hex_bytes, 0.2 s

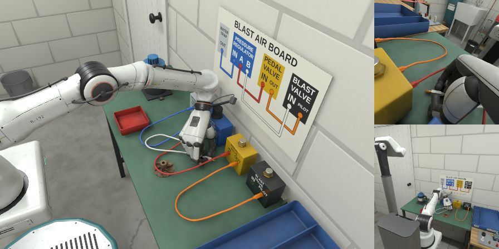R 88 799 677, 29 94 -20, -60 1 -80, 0, tips 26 50 154, 26 81 156, 9 62 105, -14 57 94, -31 55 85. Base. Camera 796, 1 67 74, 100 -1 0

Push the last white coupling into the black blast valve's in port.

800800800800800800FF480E85D7DC8137B37DE8017F27BD8047FF7D580980C7CB800800800
